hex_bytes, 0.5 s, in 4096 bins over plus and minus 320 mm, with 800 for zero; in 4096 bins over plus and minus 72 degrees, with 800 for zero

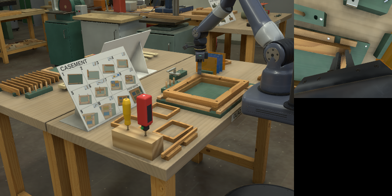R 274 571 1781, 0 100 0, 13 0 99, 17. Base. Camera 642, -2 38 93, 100 4 0

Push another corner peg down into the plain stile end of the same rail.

8E677F773800800800CBD800800800
